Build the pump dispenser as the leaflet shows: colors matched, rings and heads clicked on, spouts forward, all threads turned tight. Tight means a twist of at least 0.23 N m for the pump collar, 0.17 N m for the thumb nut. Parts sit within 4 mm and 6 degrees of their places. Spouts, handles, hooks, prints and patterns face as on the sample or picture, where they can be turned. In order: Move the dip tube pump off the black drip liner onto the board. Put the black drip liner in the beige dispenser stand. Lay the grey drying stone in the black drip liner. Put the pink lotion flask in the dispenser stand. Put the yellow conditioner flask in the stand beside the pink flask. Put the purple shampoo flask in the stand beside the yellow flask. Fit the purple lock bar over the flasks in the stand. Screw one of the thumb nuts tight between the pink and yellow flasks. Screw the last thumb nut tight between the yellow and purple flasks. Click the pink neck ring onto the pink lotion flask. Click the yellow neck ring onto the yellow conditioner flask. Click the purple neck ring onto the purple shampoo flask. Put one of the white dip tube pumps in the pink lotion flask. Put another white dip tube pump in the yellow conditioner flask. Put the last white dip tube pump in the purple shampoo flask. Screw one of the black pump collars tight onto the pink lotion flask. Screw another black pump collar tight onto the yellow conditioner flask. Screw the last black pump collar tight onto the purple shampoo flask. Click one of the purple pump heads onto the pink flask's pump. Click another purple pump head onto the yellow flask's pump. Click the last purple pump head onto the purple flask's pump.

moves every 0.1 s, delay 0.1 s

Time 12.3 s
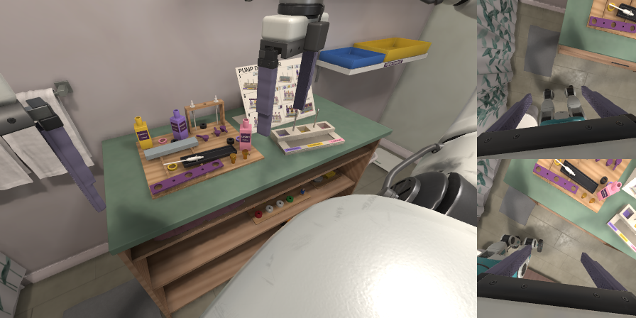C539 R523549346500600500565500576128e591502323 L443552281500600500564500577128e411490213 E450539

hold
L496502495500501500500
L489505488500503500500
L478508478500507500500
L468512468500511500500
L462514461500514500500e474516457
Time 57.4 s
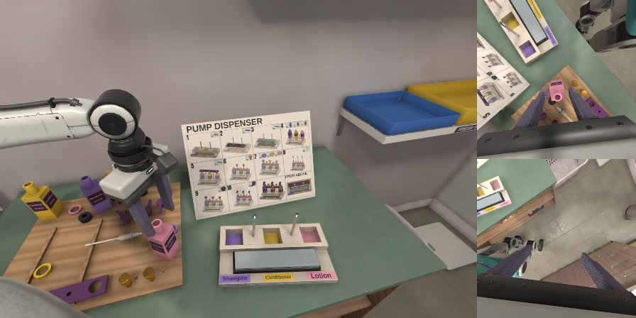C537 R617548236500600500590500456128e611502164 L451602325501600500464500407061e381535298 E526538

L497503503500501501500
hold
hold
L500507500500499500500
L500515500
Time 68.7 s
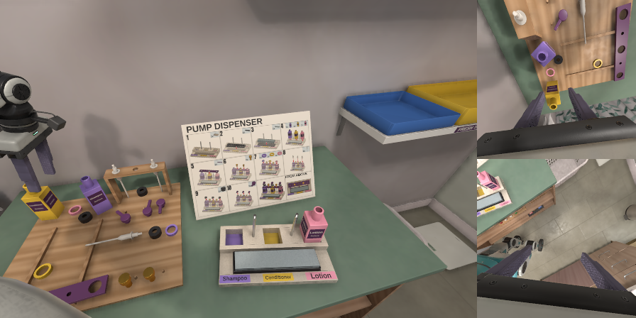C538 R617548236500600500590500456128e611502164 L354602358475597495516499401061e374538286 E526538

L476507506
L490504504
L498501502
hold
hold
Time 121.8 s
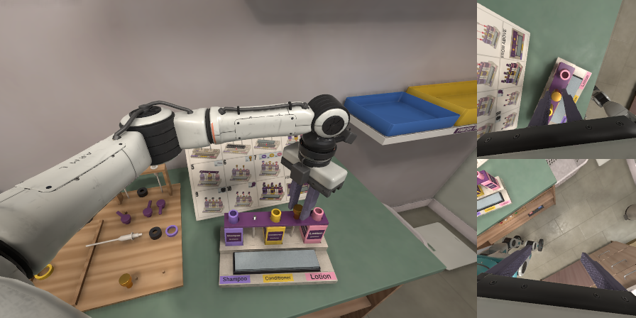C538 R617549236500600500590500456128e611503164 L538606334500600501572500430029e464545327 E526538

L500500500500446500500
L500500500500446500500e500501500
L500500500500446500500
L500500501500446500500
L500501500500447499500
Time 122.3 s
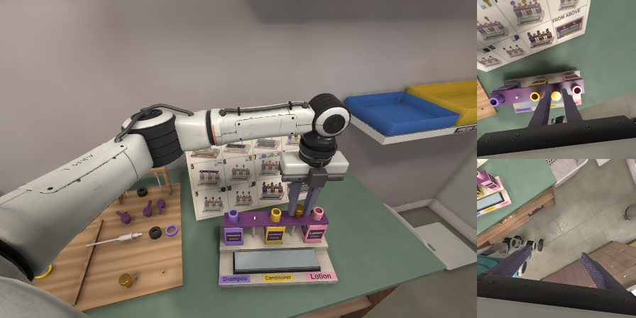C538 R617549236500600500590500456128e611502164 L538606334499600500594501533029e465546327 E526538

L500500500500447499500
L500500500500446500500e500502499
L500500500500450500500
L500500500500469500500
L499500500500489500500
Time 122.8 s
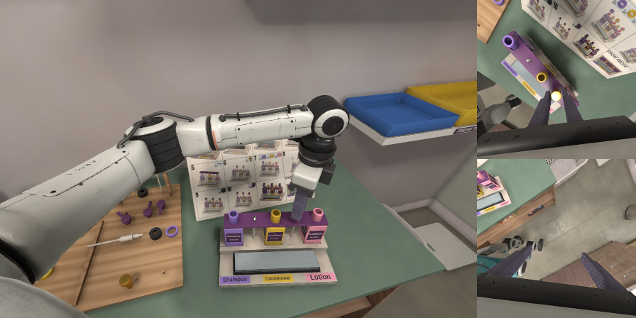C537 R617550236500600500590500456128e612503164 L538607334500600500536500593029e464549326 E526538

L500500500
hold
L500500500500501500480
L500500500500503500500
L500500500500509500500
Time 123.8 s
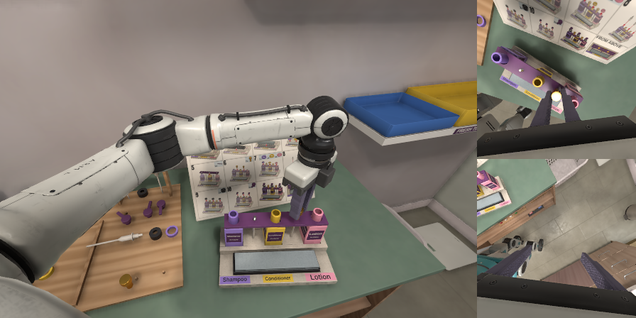C538 R617550236500600500590500456128e612503164 L538607334500600500586500552024e464548326 E526538

L500500500500554500500e500494501
L500500500500553500500
L500500500500553500500
L501500500500553500500
L501500500500553500500
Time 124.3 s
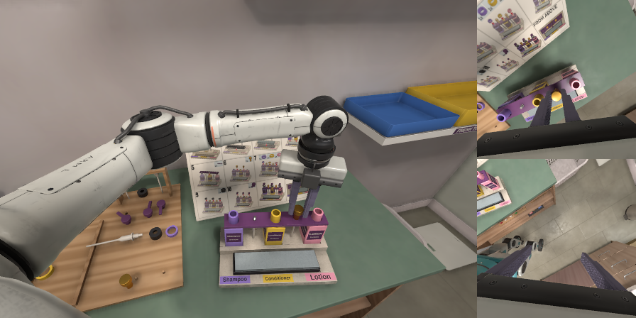C538 R617550236500600500590500456128e612503164 L538607334500600500585500447024e464546327 E526538

L501500500500553500500e500496500
L501500500500553500500
L501500500500554500500
L501500500500554500500
L501500500500553500500e500494501
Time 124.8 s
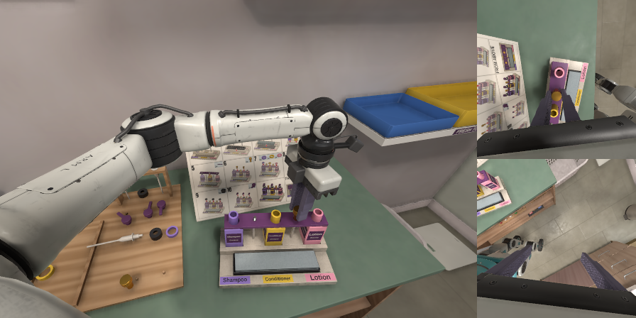C538 R617551236500600500590500456128e612503164 L538608334500600500502500400024e464545327 E526538

L501500500500553500500
L501500500500553500500
L501500499500553500500
L501500499500553500500
L501500499500554500500e500495500
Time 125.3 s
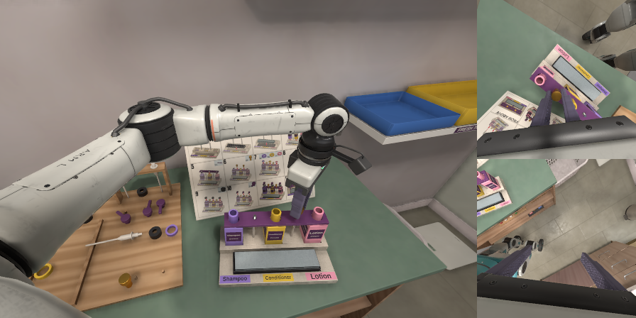C538 R617549236500600500590500456128e611502164 L538606334500600500423500436024e464542327 E526538

L501500499500554500500
L501500499500553500500
L501500499500553500500
L501500499500554500500
L500500499500554500500
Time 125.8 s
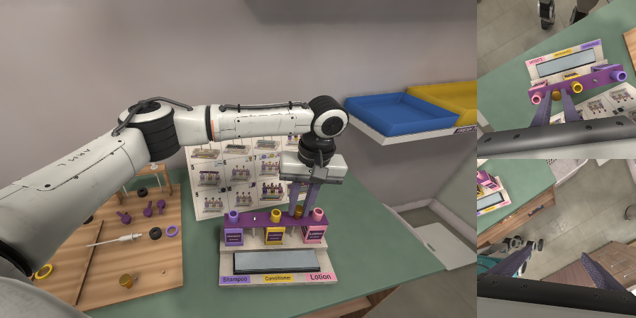C538 R617550236500600500590500456128e612503164 L538607334500600500408500540024e464542327 E526538

L500500499500553500500e500497500
L500500499500553500500
L500500499500550500500
L500500499500531500500
L500500499500511500500
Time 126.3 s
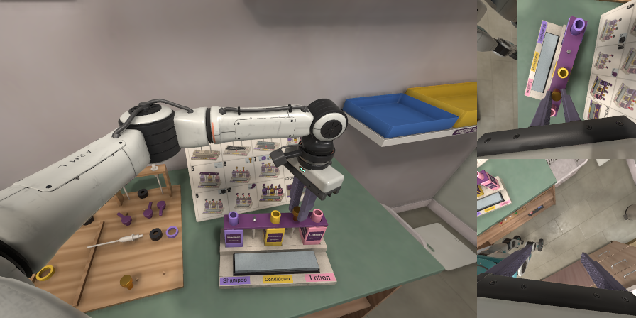C538 R617551236500600500590500456128e612504163 L538608334500600500468500595024e464543327 E526538

hold
hold
L500500499500499500510
L500500499500495500505
L500500499500476500500
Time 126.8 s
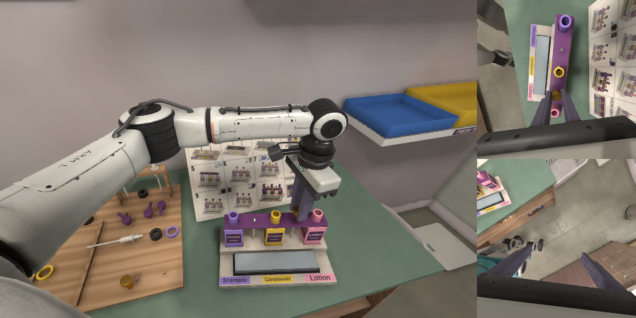C538 R617551236500600500590500456128e612504163 L538608334500600500469500595033e464543327 E526538

L500500500500456500500
L500500501500448500500
L500500501500446500500e500500500
L500500500500446500500
L500500500500446500500
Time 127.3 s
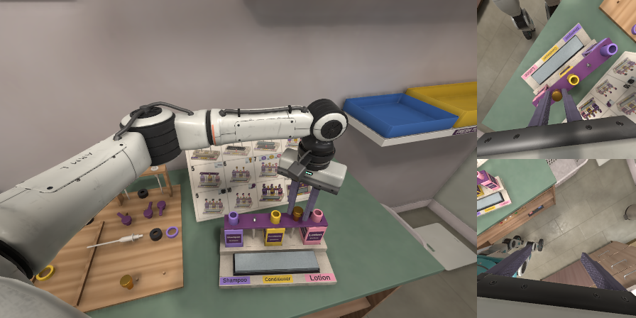C538 R617551236500600500590500456128e612504164 L538609334500600500403500524029e464544327 E526538

L499500500500446500500
L500500501500446500500
L500500500500447500500e501500500
L500500500500447500500
L500500500500446500500
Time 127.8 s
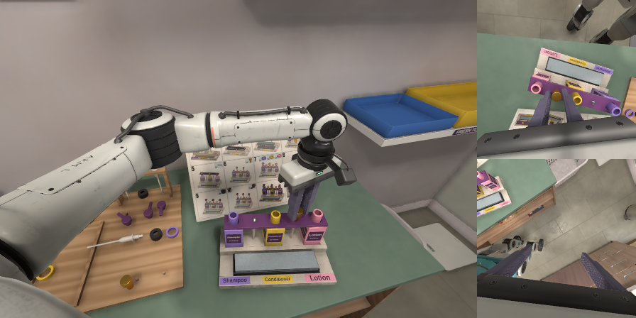C538 R617551236500600500590500456128e612504163 L538608334500600500421500438029e464546327 E526538

L500501500500446500500
L500500500500446500500e501501500
L500500500500446500500
L500499500500446500500
L500500500499447500500
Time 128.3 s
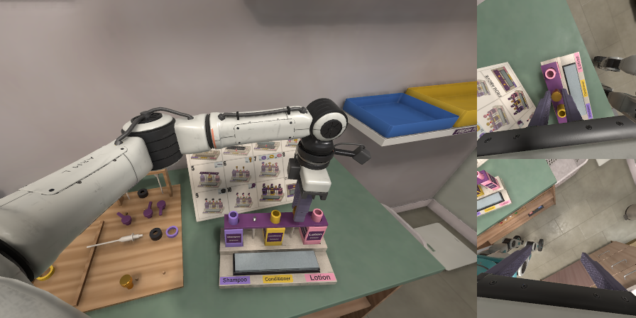C538 R617551236500600500590500456128e612504164 L538608334500600500511500401029e464547327 E526538

L500500500500447500500
L499501500500446500500e501501500
L500500500500446500500
L500499500500446500500
L500500499500446500500
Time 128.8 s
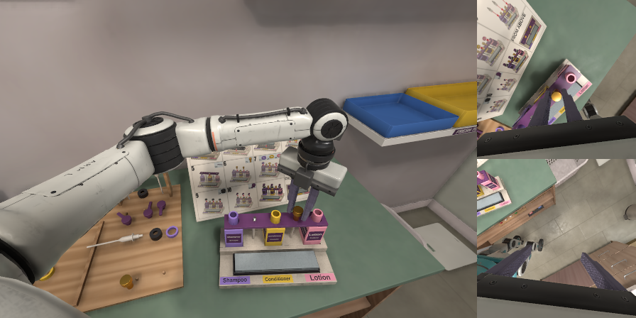C538 R617551236500600500590500456128e612504164 L538608334500600500594500465029e464549326 E526538

L500500500500447500500
L500500500500447500500e500503499
L500500501500446500500
L500500500500446499500
L500501500500446499500
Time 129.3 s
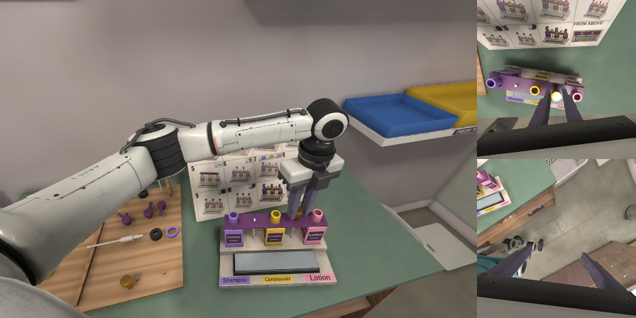C538 R617551236500600500590500456128e612504163 L538608334500600500585500552029e465552325 E526538

L500501500500446500500e501504499
L500500500500450500500
L500499500500469500500
L500500500500489500500
hold
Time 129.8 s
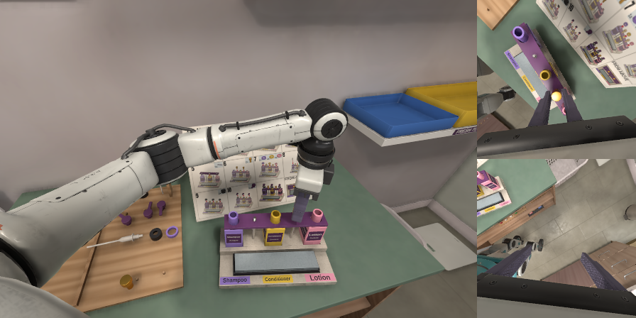C538 R617551236500600500590500456128e612504164 L538608334500600500533500594029e465554325 E526538

hold
L500500500500500500480
hold
hold
hold
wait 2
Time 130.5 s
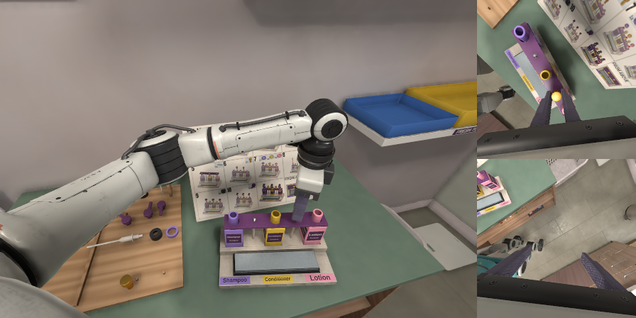C538 R617551236500600500590500456128e612504164 L538608334500600500533500594024e465554325 E526538

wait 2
L500500500500512500500
L500500500500526500500
L500500500500540500500
L500500500500547500500
L500500500500540500500e499493502
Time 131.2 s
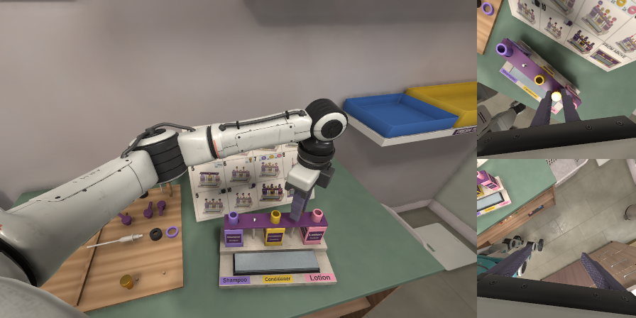C538 R617551236500600500590500456128e612504164 L538608334500600500580500560024e465553325 E526538

L500500500500486500500
hold
hold
hold
hold
L500500500500510500500
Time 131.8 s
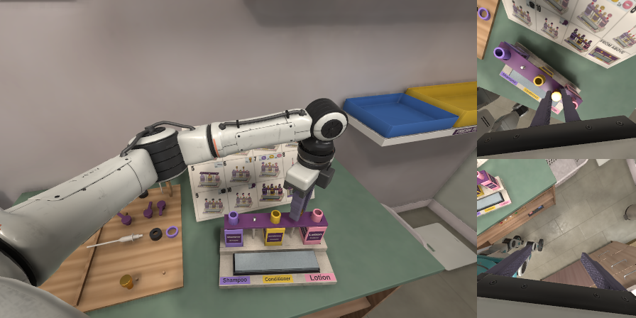C538 R617551236500600500590500456128e612504164 L538608334500600500568500574024e465553325 E526538

L500500500500520500500
L500500500500523500500
L500500500500520500500
L500500500500515500500
L500500500500511500500
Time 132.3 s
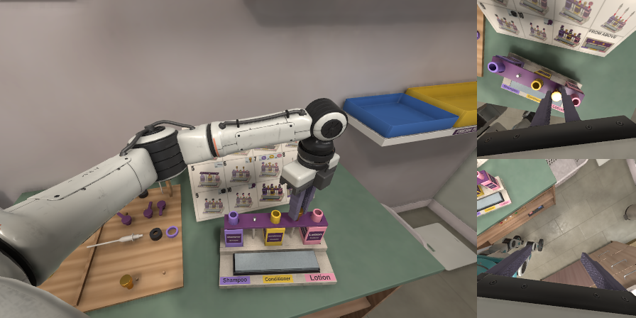C538 R617551236500600500590500456128e612504164 L538608334500600500586500550024e465552325 E526538

L500500500500507500500
hold
hold
L500500500500502500514
hold
hold
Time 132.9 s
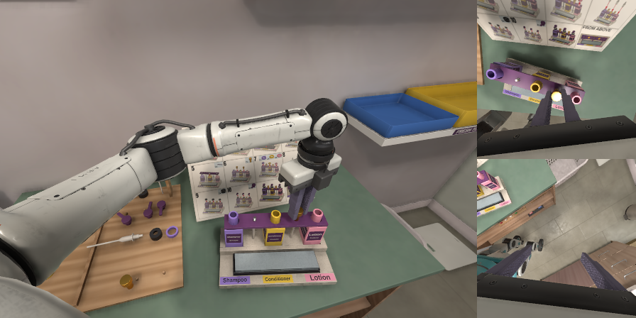C538 R617551236500600500590500456128e612504164 L538608334500600500589500546036e465552325 E526538

hold
L500495500
L500486500
L495480498
L486480495e487490505
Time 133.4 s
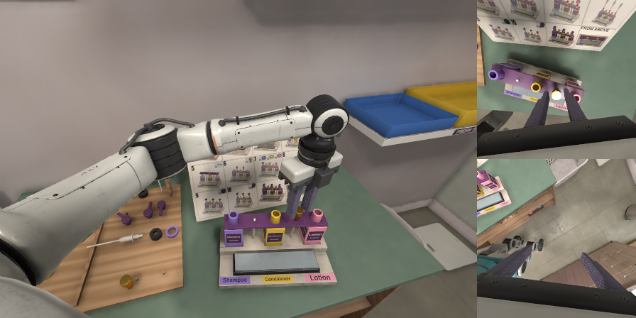C538 R617551236500600500590500456128e612504164 L538603334500600500589500545038e464550326 E526538

L471486493500499500500e472489508
L456493490e455491509
L445499490500499500500e444490507
L439503490499498500500e438493502
L437506491499498501500
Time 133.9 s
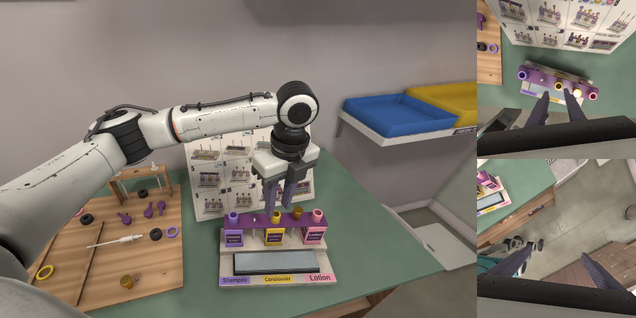C538 R617551236500600500590500456128e612504163 L517600330501600501589499546038e439545329 E526538

L437508492499498501500
L438509492499497501500
L438511491
L438513490499498501500
L439514489500497501500
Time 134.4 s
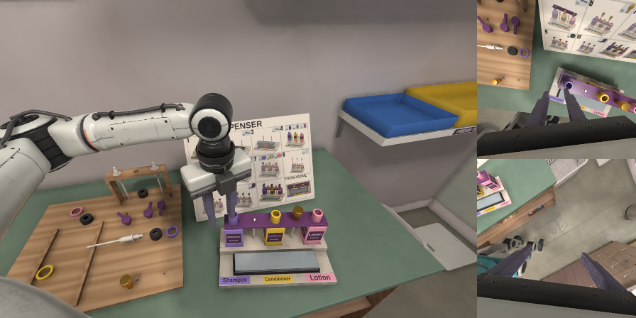C538 R617551236500600500590500456128e612504164 L480605325500600500586500550038e405547319 E526538

L440516487
L442517484499498500500
L443519481499498500500
L445521478500498501500
L449522475500498501500
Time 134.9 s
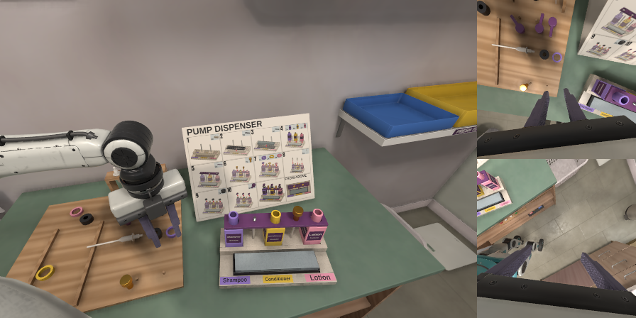C538 R617551236500600500590500456128e612504164 L449615316501600500584499554038e377539293 E526538

L454524472
L463523475500499501500
L475521481500499501500
L486515489
L494507496499499500500
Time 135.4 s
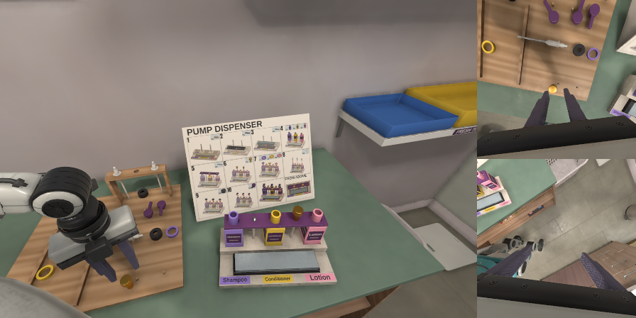C538 R617551236500600500590500456128e612504164 L432626304500600501583500555038e369528274 E526538

hold
hold
hold
L500506501e500508500
L500513501e501509504
